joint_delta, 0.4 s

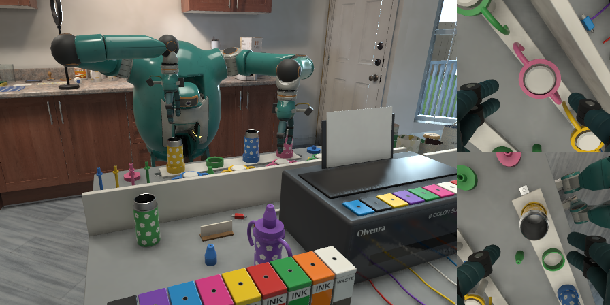R joints 102 55 -67 131 -76 90 118, 305 -83 221, 0 1 -100, -94 33 1, 73, tips 0 -46 146, 12 45 147, -12 45 146. L joints 86 57 -64 83 -91 93 4, 543 235 156, -1 0 -100, 76 -64 0, 76, tips 0 47 145, 12 -46 146, -12 -46 147. Torso joints 470. Base. Camera 1417 -265 491, -88 31 -35, 33 94 0

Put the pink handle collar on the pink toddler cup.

R499501500500500500499501t500500500i500501500m500500500 L494478492473484482492501t500500500i500500500m500500499 B500500500
